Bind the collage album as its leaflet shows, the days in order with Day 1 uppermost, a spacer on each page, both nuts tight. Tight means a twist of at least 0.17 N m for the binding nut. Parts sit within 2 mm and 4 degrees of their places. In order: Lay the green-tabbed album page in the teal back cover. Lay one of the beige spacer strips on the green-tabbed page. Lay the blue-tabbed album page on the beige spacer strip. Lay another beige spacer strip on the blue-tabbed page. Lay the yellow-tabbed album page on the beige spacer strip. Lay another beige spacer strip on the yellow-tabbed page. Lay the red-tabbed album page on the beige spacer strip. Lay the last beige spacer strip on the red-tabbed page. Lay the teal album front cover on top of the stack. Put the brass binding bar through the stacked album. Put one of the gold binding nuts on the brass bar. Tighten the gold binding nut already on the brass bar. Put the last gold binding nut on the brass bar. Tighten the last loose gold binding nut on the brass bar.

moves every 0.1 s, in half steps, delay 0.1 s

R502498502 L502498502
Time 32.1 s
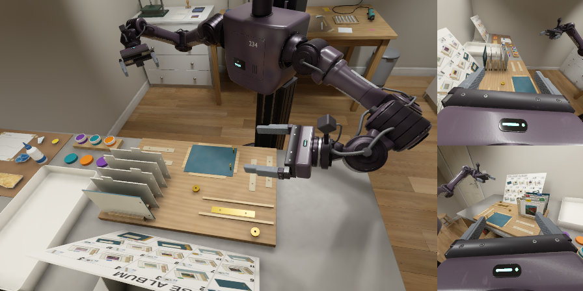C547 R421598445540515409408504461110e445619557 L513596336409521535534495594110e619607371

R502494502 L502494502
R500484502e498484500 L503484504e500484500
R501472504e500468500 L503470504e500470500
R503458504e500456500 L503458504e500458498
R502450502e496454499 L502450502e500452498
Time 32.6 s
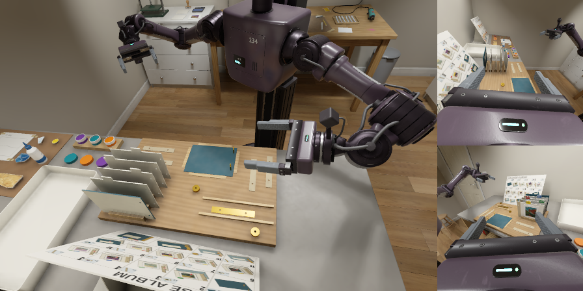C547 R421592445540515409408504461110e445613557 L514590336409521535534495594110e619602371

R502450502e496454499 L500450502e500452498
R500454502e496454499 L500454502e500454498
R500456502e498456500 L503458504e500456500
R502458502e498458500 L503458504e500456500
R503460504e500458500 L503460504e500458500
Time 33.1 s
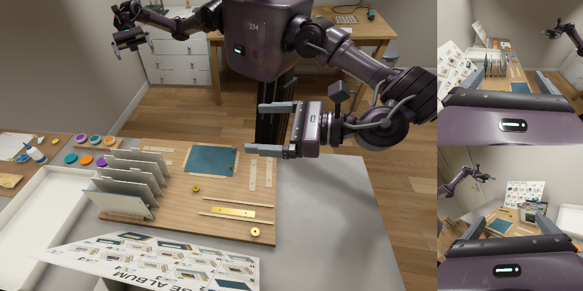C547 R421579444540515409408504461110e444601557 L513577336409521535534495594110e619590371

R503460504e500456500 L502458502e500456500
R502456502e498454500 L502456502e500454500
R502456502e498456500 L502456502e500456500
R500460502e498458500 L503460504e500460500
R500468502e500462500 L501468504e500462500
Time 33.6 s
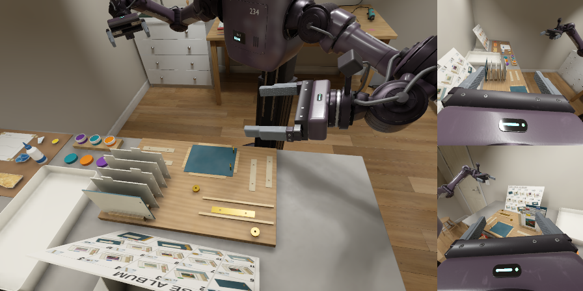C547 R421568444540515409408504461110e444590557 L514566335409521534534495594110e619578371

R502478502e502466500 L501478504e500468502
R503490504 Le500484500
hold
L502498502
hold
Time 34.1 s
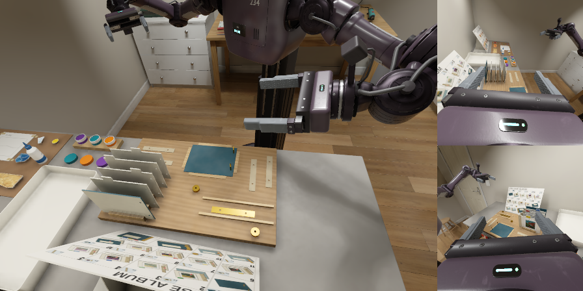C547 R421565445540515409408504461110e445586557 L513563336409521535534495594110e619575371

hold
B500499501
B501496507
B502489517
B504481528
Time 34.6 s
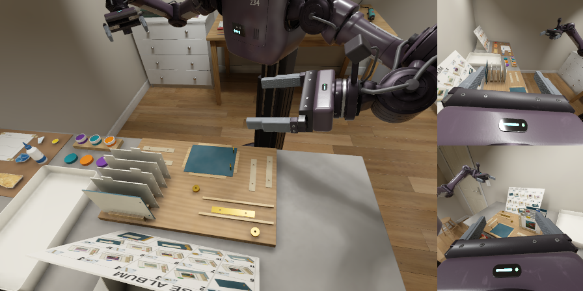C547 R421565442542515410409504458110e441586556 L516563336408521532532495595110e620575374

B505474538
B507469548
B508463557
B510458564
B511455570
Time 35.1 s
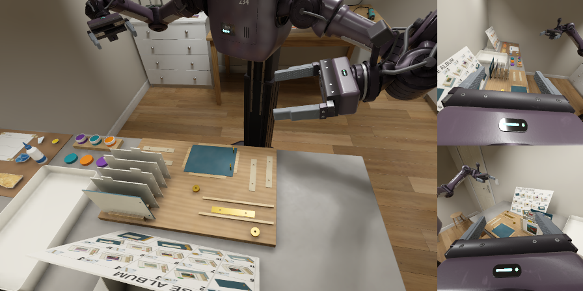C547 R413565429558515420419504442110e412586543 L527563342403521514513495599110e622575400

B512453574
B513451577
B513450577
B512451576
B511452574
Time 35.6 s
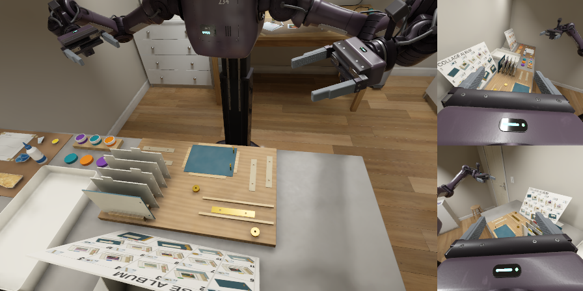C547 R408565405579515440439504421110e375586515 L542563355403521485484495599110e617575438

B511455570
B510459564
B509464557
B507469548
L505500503 B505475539
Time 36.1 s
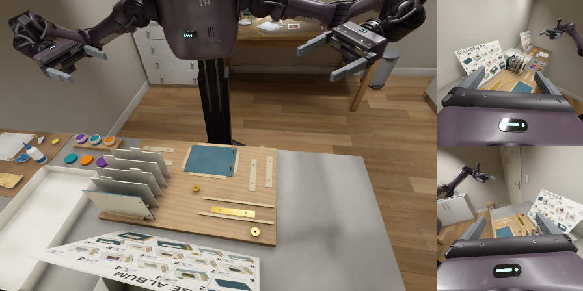C547 R410565386591515460459504409110e352586485 L552563368409521463462495592110e605575466

B504482528
B502489517
hold
hold
R505498503500500500460 L501500506500498502460 B500500500
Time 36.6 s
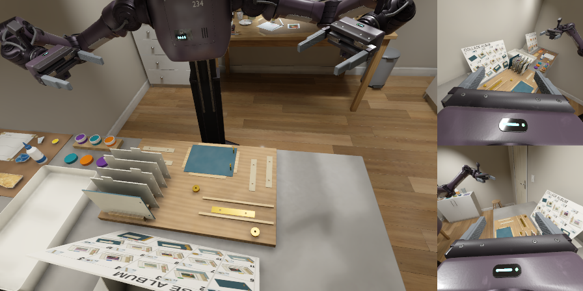C547 R411565381593515465465504407110e347586477 L554563372412521458456495590110e602575473

R504506497501498494460 L485496506497492506460
R505516489502494486460 L465494507494484513460
R507532477504486473500 L441492510493474525500e447622524
R511546466507482463460 L428494518497466535460e425634539
R513558460508480458460e515524449 L425508529509472535460e419616540
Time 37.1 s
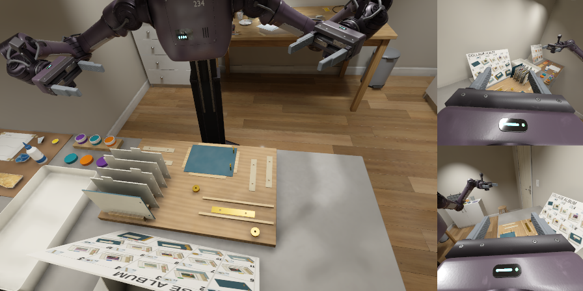C547 R414572376597498475475513404077e348588473 L542562374419504441441489580070e590601478

R514562458508478458460e525532430 L426524536523484533460
R514562458508480469460 L427550542539500531500
R513562464506484483500 L427572553553514531500
R508558473506486499500 L428582560561524530500
R503554479504488516500 L428584564565528529500
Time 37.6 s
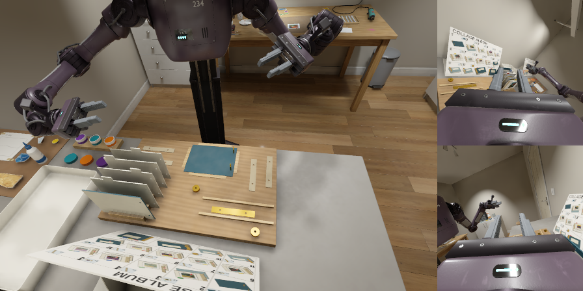C547 R416589365597477492497523403030e352589454 L522577386417504444452442566030e575615488

R496550484500494532500 L428584562565528529500
R490548489500498546500 L430582560562528528500
R485544494499498555500 L434578560562528526500e496500517
R481542497498498559500 L438574559560526526500e504492518
R481542497497500563500 L445566552554522523500e500496512
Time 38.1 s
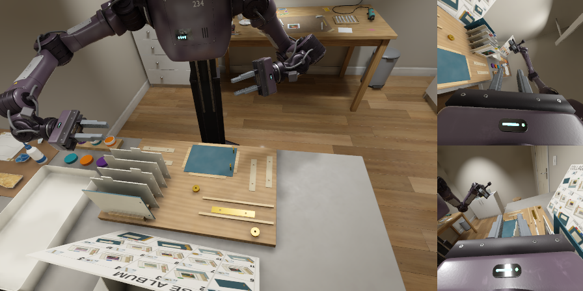C547 R413602361598519495492521403030e349569444 L502599402405506471486404526030e572616495

R479542497495500565500 L453554543543518520500e492506503
R476542499495498565500 L468538531530514514500
R475540497497496563500 L482524519519508507500
R475538495497498563500e513460476 L491510511508504503500
R475538495497498563500e513450476 L497504506504502501500
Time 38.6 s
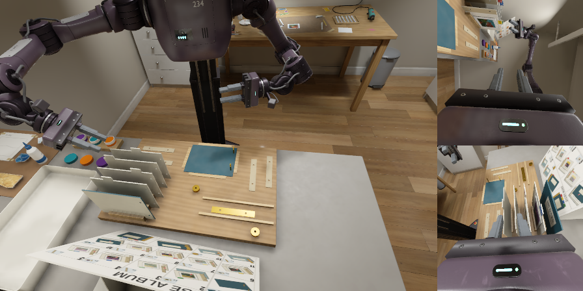C547 R406614360570571494484509402030e351558439 L494609409402500482500400501030e570617496

R479538495497500555500
R485540496498500545500
R498544498498500531500
R512546496498500516500
R514540498499500508500
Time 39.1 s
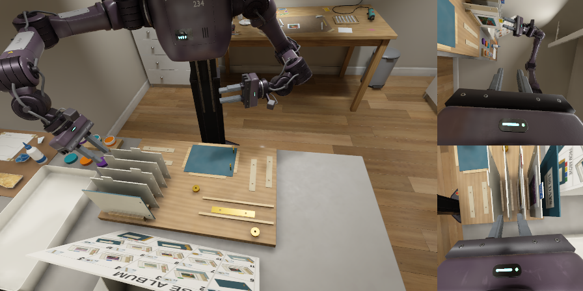C547 R403626358541591493482500402030e354554434 L494609409402500483500400500030e570617496

R512526500
R508514503
R505506503
hold
hold
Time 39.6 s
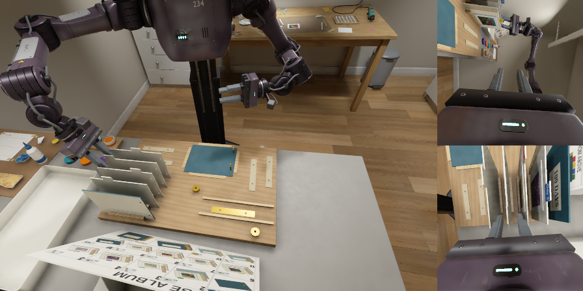C547 R405630358540591493482500402030e355555433 L494609409402500483500400500030e570617496

hold
hold
hold
R503496504 L503498504
hold
hold
hold
R500498502500500500470
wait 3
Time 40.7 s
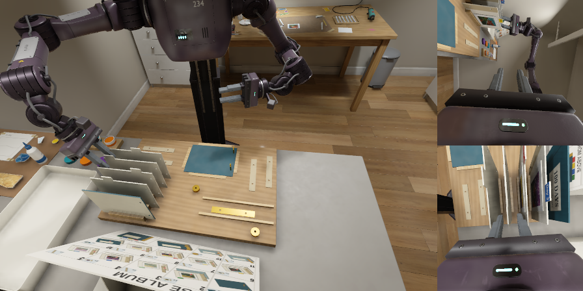C547 R405630358540591493482500402030e354555433 L494609409402500483500400500030e570617496

L501500504
hold
hold
hold
R500496502
R501488504
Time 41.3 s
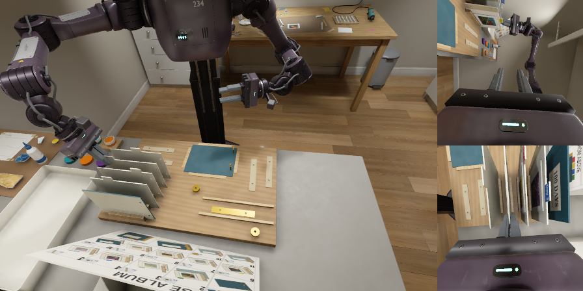C547 R405630358540591493482500402002e354555433 L494609409402500483500400500030e570617496

R501474504
R503454504 L500498502
R504436501499500496500e502470500
R508418501499500492500e499454506
R518406500498500482500e497460510
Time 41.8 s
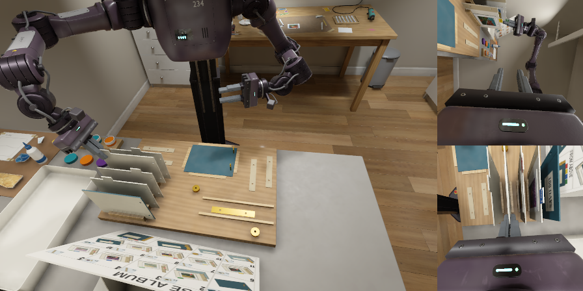C547 R405618358541591492482500402002e354549435 L494609409402500483500400500030e570617496

R534400497493498465500
R546398496493500450500
R553402503499502446500
R560414512507504447500 L500500502
R571444533526508454500
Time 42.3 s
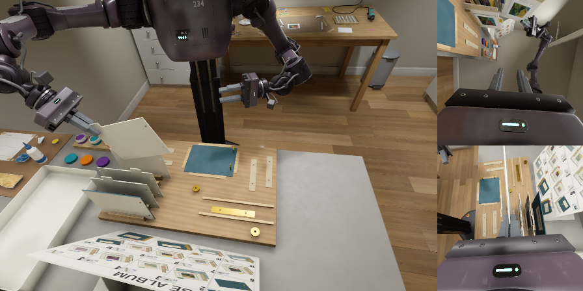C547 R416592357572568490482504402002e350549440 L494609409402500483500400500030e570617496

R580472554547510463500
R586498569563510471500
R587516575573510474500
R585530573575510475500
R580542570575510475500
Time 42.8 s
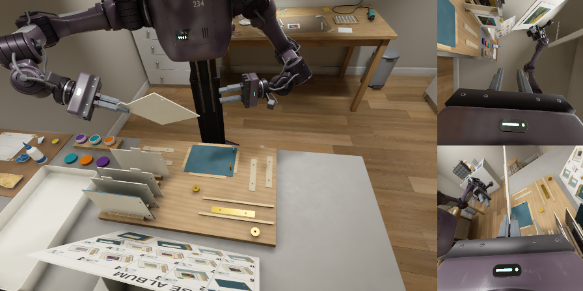C547 R438589373590543510481559421002e349559442 L494609409402500483500400500030e570617496

R576552564575510475500
R567556559573510476500
R559554550566510479500
R550548542554508482500
R541538533542506486500
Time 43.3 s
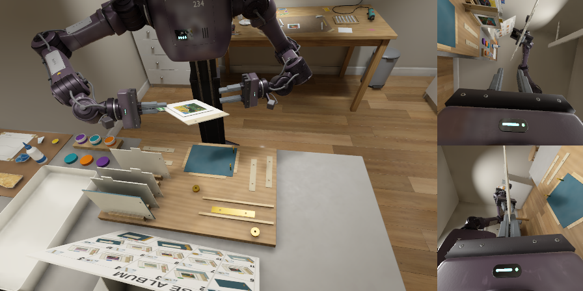C547 R457603388597512521493597477002e351575444 L494609409402500483500400500030e570617496

R530528526533504489500
R519518518522504495500
R512510511512502496500 L498498502
R505504505 L492498501
L484500498
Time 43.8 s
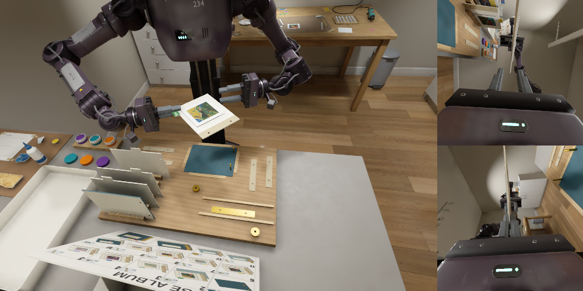C547 R463609393598500519500600500002e352581446 L494609409402500483500400500030e570617495

R500500502500500500500 L473500498
L463498497
L459498496
L461498495
L473498498
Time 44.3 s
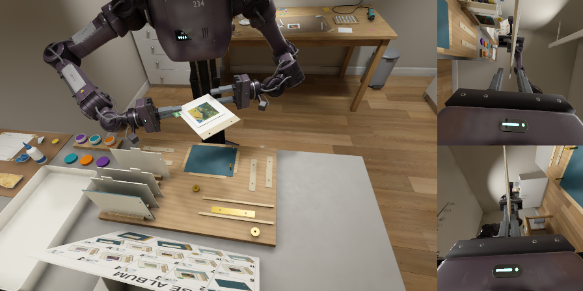C547 R463609393598500519500600500002e352581446 L485609407401500483500400500030e567620492

L486500500
L494500501
hold
hold
L503498504500500500470
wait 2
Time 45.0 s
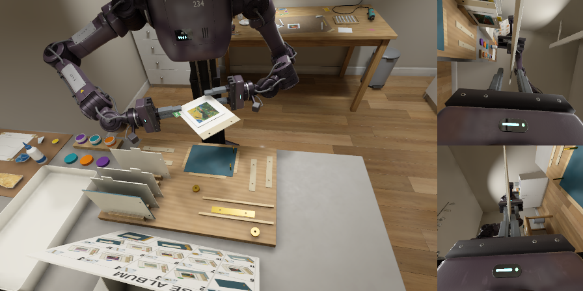C547 R463609393598500519500600500002e352581446 L482609407402500483500400500030e566621491

L500500502
hold
hold
hold
hold
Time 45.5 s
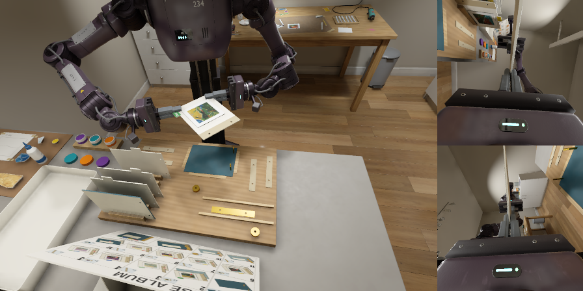C547 R463609393598500519500600500002e352581446 L482609407402500483500400500002e566621491

hold
hold
R501496504500500500528
hold
R500498502
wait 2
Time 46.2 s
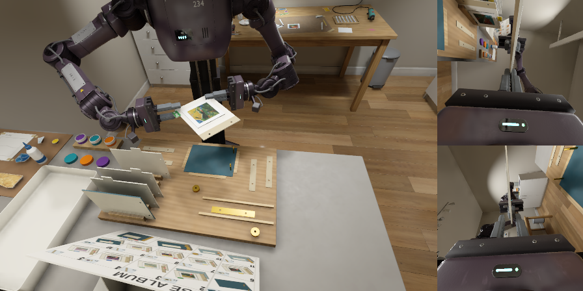C547 R463609393598501519500600500030e352581446 L482609407402500483500400500002e566621491

hold
R498498502
R490498501
R475498497 L498500502
R454498492498500500500 L494506499500494502500
R439498482491496505500 L487516494500484502500
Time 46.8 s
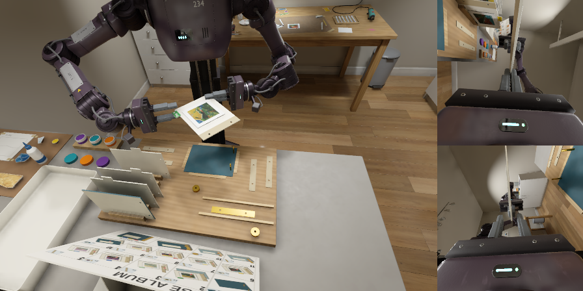C547 R457609392598501519500600499030e350579447 L481610406402500481500400500002e565621492

R427496466474490516500 L474530487503472504500
R424492450459484524500 L463542481503462506500
R427490441452480529500 L456552476505454507500e408508577
R431490439450478531500e534426423 L456556474505450507500e392500580
R429494437448476531500 L454560472505448507500
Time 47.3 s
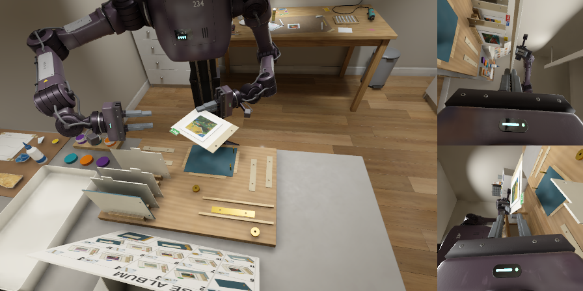C547 R437607378592530527482591463030e354563435 L471622400415496447507400497002e545623511

R426498435444476534500 L454564474505446509500
R422506430440476537500 L461566479505452507500
R417518427440476537500 L470564484503462506500
R419526424440476537500 L483552490503476504500
R421534424441476538500 L496536499
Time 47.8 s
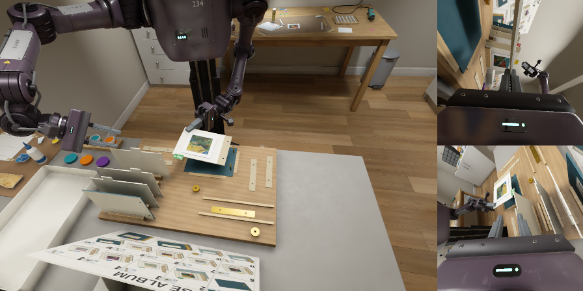C547 R415611358571568518473550418030e365543423 L461639394442494419514401498002e521619520

R428536431446478536500 L502518502
R437532440454480531500 L502508502
R449526451461484524500
R458518461468488519500
R472512476478492513500
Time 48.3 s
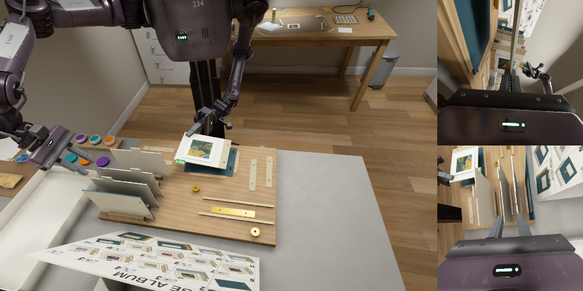C547 R398619342550586497481507402030e367540422 L461642394442494419514401497002e522619520

R486506486487496510500
R495502493493498505500
R500500498
hold
hold
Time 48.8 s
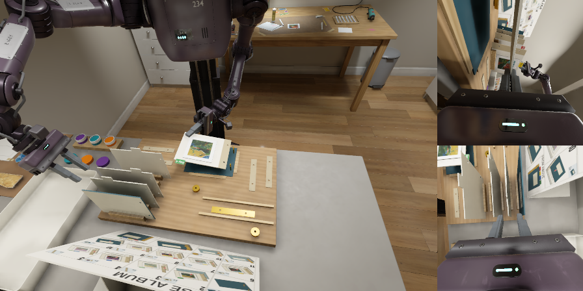C547 R396620340547588492483500401030e367540422 L461642394442494419514401497002e522619520

hold
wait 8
L506500503
L512500502
L520500501e500500500
L524498501
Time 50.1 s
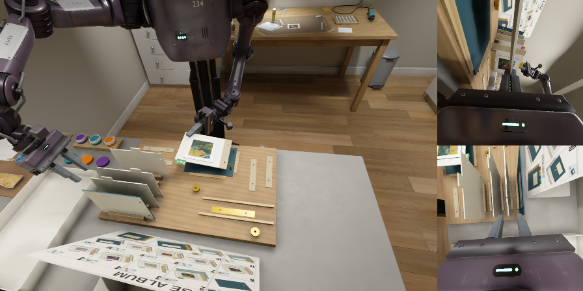C547 R396620340547588492483500401030e366540422 L462642394442494419514401497002e522619520

L520498499
L514500500
R503498504 L508502501
L504506501
L502508502
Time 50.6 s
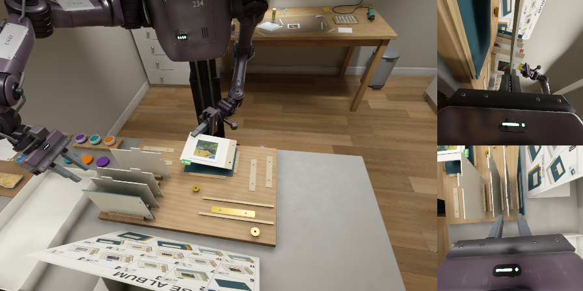C547 R396620340547588492483500401030e366540422 L466643394442494419514401497002e523619520

L502508502
L502508502
L503512504
L502512502
L500510502
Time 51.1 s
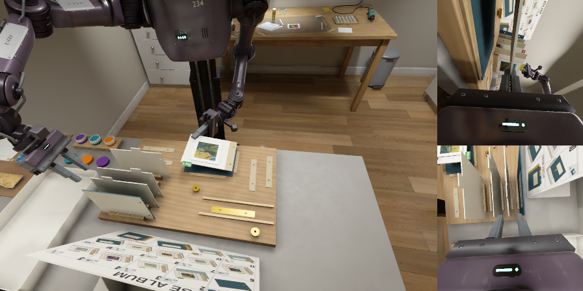C547 R396620340547588492483500401030e366540422 L466646394442494419514401497002e524620519

L500508502
L502506502
L502508502
L502510502500500500500
hold
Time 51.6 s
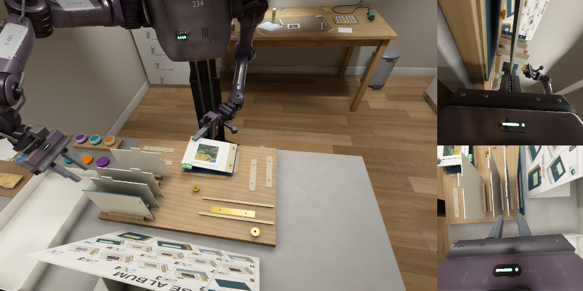C547 R396620340547588492483500401030e366540422 L466648394442494419514401497002e524621518

hold
hold
L501498504500500500540
L503498504500500500540
L502500502498500500540
L502500502498500500540
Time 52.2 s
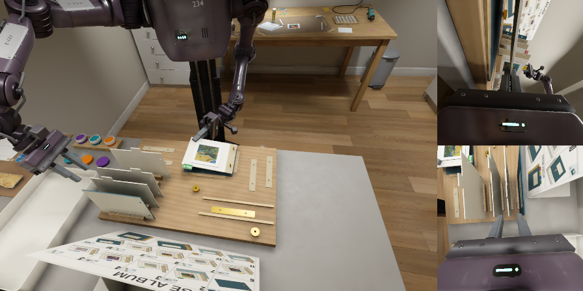C547 R396620340547588492483500401030e366540422 L466649394442494419514401498002e524621518

L502498502500500500540
L502498502500500500534
hold
hold
L500508502
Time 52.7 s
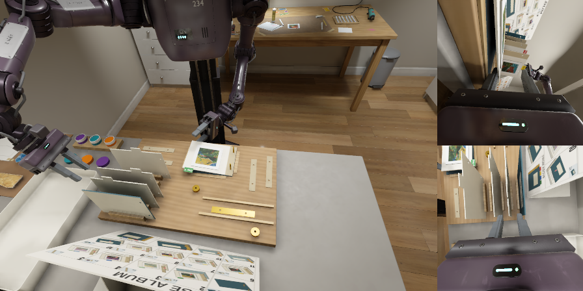C547 R396620340547588492483500401030e366540422 L466648394442493419514401498050e524621518

hold
L499508504
L495508505
L485508510
L474508518
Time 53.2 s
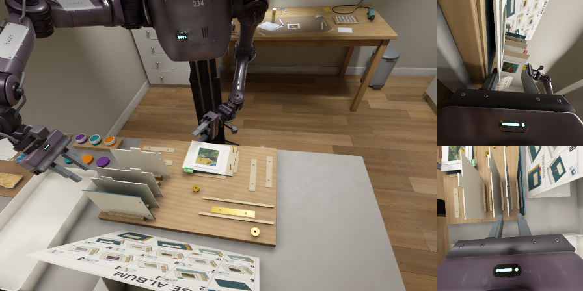C547 R396620340547588492483500401030e367540422 L466648394442494419513401499050e524620518

R500498502 L467500527502500502500
L466488531
L483462527502502498500
L513432520501504492500e504476532
L545434504503508479500e527486520
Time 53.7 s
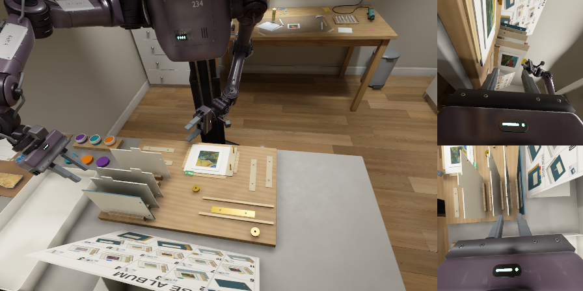C547 R395620340547588492483500402030e366540422 L461640400441497419510401497051e522616525

L572458482507516461500e561510490
L590478465509522446500e588532453
L599488458510526440500e608540420
L601492458510526438500e622536388
L605492459509526436500e632522363
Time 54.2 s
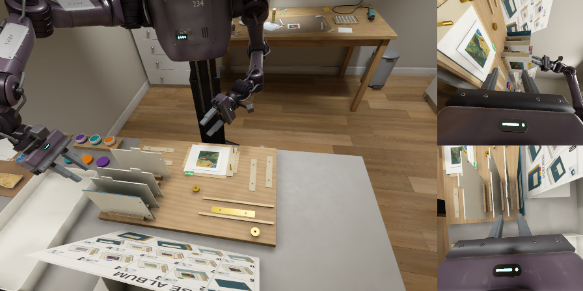C547 R396620340547588492483500401030e367540422 L485633391434535434460409492051e548622510

L605494459509524436500
L607494457509524436500
L605504453511524436500e624430333
L598518450511524436500e608404346
L592532449512524438500e568408367
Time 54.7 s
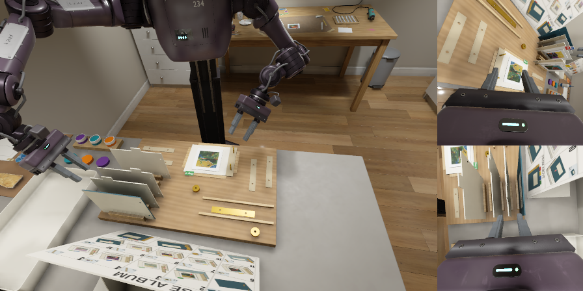C547 R396620340547588492483500401030e366540422 L513634378455575452414449500051e581610469

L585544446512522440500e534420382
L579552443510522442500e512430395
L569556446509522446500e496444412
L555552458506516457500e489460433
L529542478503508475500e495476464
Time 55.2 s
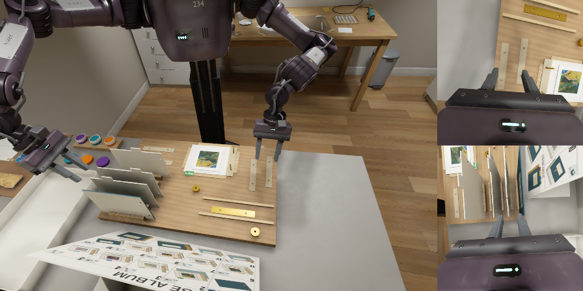C547 R396620340547588492483500401030e366540423 L533649364491594466401496516051e586592444

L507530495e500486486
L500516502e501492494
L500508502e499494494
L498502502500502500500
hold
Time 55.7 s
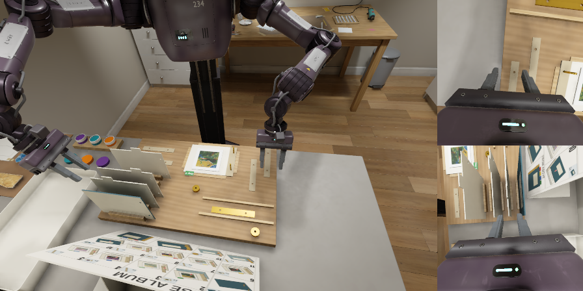C547 R396620340547588492483500401030e366540423 L534654363494594467402500517051e586589443

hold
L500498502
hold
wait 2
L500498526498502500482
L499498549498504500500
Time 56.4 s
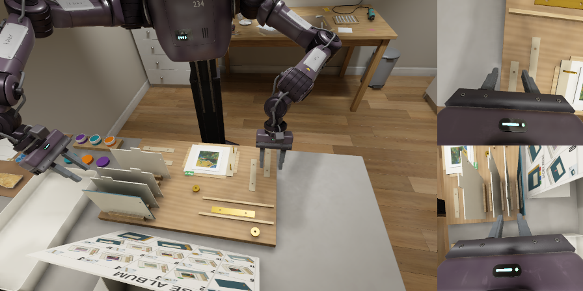C547 R396620339547588492483500401030e366540423 L534654365494594466402500518051e587589444

L499498549500504500500
L499498538
L499500522500502500500
L499500510
hold
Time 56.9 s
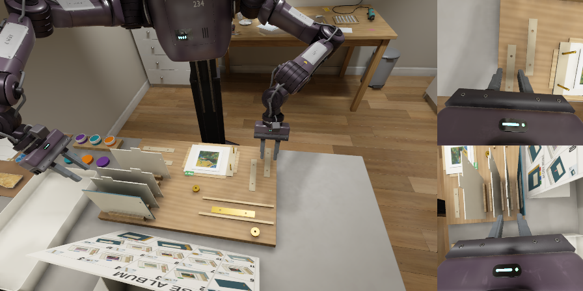C547 R396620340547588492483500401030e366540423 L534653373493594466402500521033e591587449

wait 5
L500500502
hold
hold
hold
L500508502500498500500
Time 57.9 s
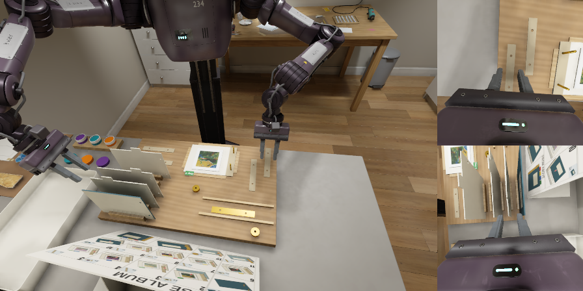C547 R396620340547588492483500401030e366540423 L534654373493594466402500521033e591587449

L500520502
L500522502500498500500
L500518502
L500512502
L500506502
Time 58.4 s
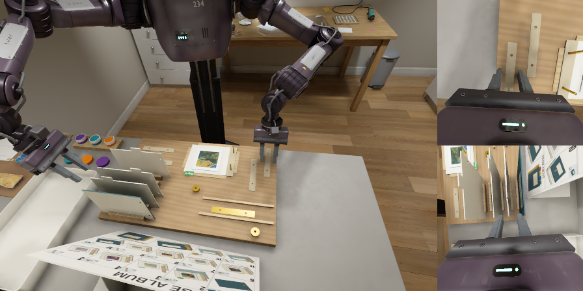C547 R396620340547588492483500401030e366540423 L534658373494594466402500519033e590589450

hold
hold
L501504504500500500467
hold
hold
hold
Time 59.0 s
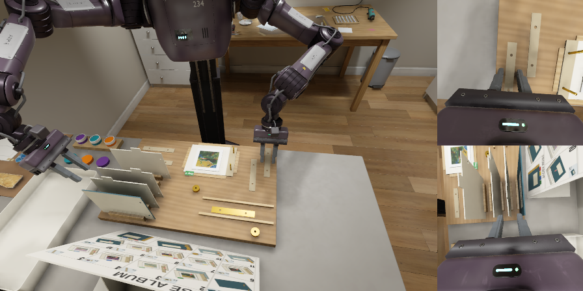C547 R396620340547588492483500401030e366540423 L533658373493594466402500519019e590589450

L502504502
hold
L502500502
L502488502
L496470503
L468456500e485494466
L439454500500498500500e474486441
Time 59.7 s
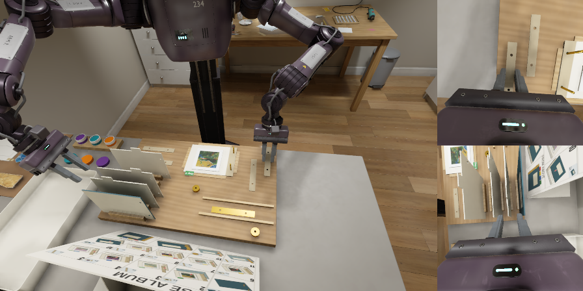C547 R396620340547588492483500401030e366540423 L533654373493594466402500519019e590588447

L434460501e471480435
L441470500500498500500e472478441
L462482501e478482459
L480488503e487488476
L490492503e492490485
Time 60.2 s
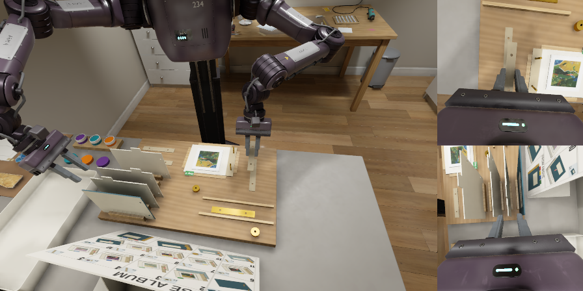C547 R396620339547588492483500401030e366540423 L518647372494594466402500518019e584583435

L496496503e495492491
Le497494494
hold
hold
hold
